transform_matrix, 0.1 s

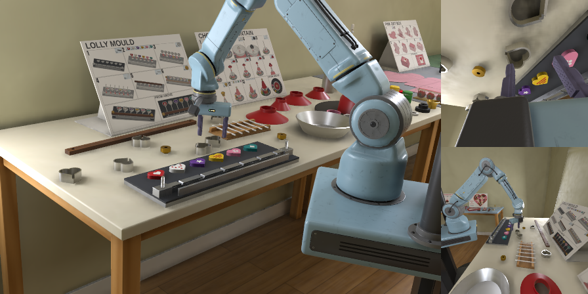R 523 -193 843, 0 0 -100, -98 -21 0, 58. Base. Camera 145 1149 1303, 22 -91 -34, -96 -26 7
matrix: 0.206 -0.978 0.001 0.523 -0.978 -0.206 0.003 -0.193 -0.003 -0.002 -1.000 0.843; gripper: 0.058
base: 0.000 0.000 0.000

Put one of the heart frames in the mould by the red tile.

matrix: 0.213 -0.977 -0.001 0.541 -0.977 -0.213 0.004 -0.188 -0.004 0.000 -1.000 0.832
